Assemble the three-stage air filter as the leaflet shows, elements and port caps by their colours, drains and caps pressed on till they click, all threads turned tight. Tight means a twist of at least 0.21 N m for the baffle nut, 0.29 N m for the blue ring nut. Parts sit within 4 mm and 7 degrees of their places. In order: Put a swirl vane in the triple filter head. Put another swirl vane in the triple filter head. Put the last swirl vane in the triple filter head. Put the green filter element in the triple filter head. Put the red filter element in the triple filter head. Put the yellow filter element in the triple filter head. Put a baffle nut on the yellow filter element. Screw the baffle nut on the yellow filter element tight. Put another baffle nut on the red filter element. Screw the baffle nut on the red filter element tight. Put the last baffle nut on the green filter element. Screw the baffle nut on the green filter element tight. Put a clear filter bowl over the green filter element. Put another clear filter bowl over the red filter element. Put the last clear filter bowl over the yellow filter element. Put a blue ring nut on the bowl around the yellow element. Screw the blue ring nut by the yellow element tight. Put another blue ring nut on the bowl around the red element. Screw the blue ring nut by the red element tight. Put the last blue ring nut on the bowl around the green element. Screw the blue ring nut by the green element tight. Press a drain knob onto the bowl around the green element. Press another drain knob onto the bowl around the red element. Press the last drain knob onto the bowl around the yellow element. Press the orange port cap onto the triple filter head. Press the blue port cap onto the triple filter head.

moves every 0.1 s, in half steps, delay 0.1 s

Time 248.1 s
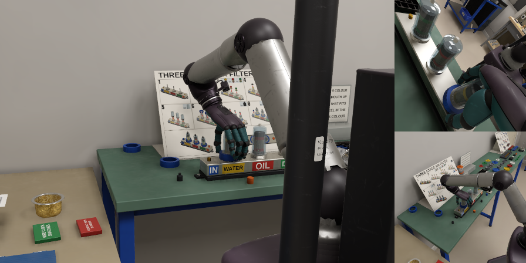C513 R527588548500600500583500444068t516504624i521588626m504587626r487586621l472586609e535509484

R498496501500368500500t499503501l500502500
R497496500500356500500t500503500e542438417
R496498501500352500500t500502500
R496498498502350499500l500501500
R495498496502348499500
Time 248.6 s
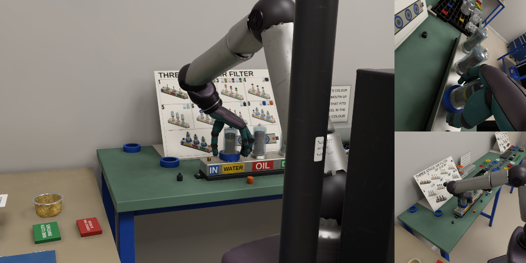C513 R526588549499600499594501535064t515507624i521586626m504587626r487586621l472589609e542497468

R496498495502348499500
R498498494502358499500l500499500
R498498494503370500500l500499500
R499498493503384500500
R501496494501398502500
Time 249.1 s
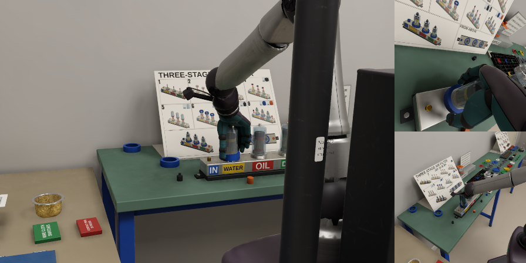C513 R525588548500600498526501597064t515507624i521586626m504587626r487586621l472588609e555490453

R502496496503410500500
R502494499504418502500
R504496499504422502500
R504496499502424503500e564506521
R504496499501422502500
